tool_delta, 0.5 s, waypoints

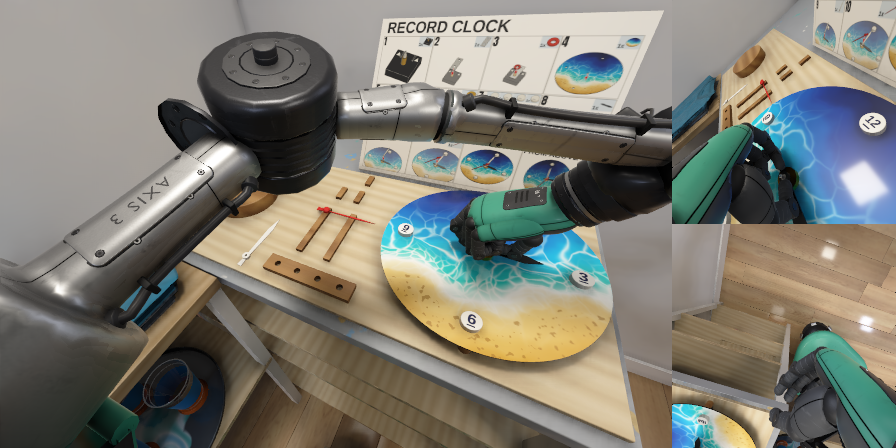R 408 252 -7, -61 40 69, 28 92 -29, 14, tips 15 32 125, 21 62 126, 4 62 126, -12 61 122, -28 64 109. L 186 331 251, 1 100 1, 89 0 -46, 5, tips 17 -32 105, 18 -61 106, 6 -44 64, -10 -42 58, -22 -42 52. Base. Head 23 32. Camera 369, -7 71 70, 100 10 0

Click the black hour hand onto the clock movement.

R502500501500500500501t500500500i500501500m500500500r500500500l500500500 L498501508500498500510t500506504i498492504m500500506r500503504l501503503 B500500500
